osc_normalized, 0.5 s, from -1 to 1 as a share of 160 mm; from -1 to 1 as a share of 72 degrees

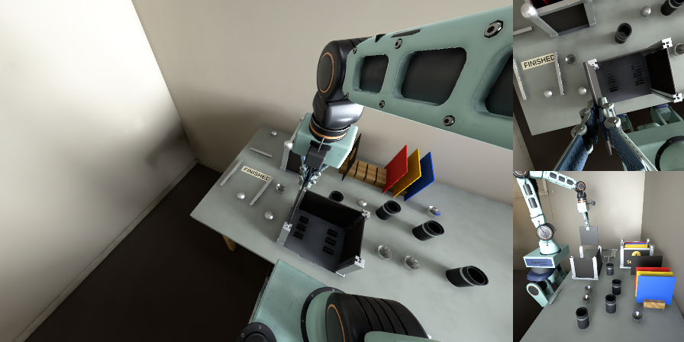R 278 175 327, 11 1 -99, 0 -100 -1, 4. Base. Head 28 52. Camera -14 170 698, 54 29 -79, 47 -88 0

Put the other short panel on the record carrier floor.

[0.027, -0.001, -0.123, 0.000, 0.000, 0.000, 1.00, 0.000, 0.000, 0.000, 0.000, 0.000]
